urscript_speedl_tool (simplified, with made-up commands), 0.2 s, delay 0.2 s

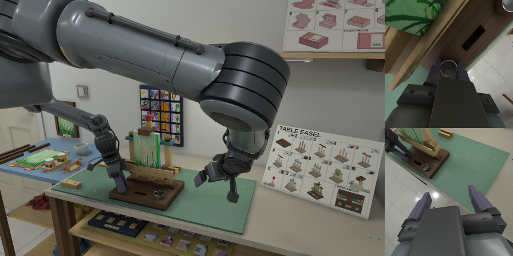R 65 401 755, -28 68 68, 92 0 39, 94. L -291 549 969, 25 97 5, 18 1 -98, 39. Base. Camera 605, 0 29 96, 100 0 0

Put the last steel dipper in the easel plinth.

right: speedl(in_tool([0.000, 0.000, 0.000, 0.00, 0.00, 0.00]), a=5)
right: rq_move(1)
left: speedl(in_tool([0.000, 0.000, 0.000, 0.00, 0.00, 0.00]), a=5)
left: rq_move(112)
set_base([0.000, 0.000, 0.00])
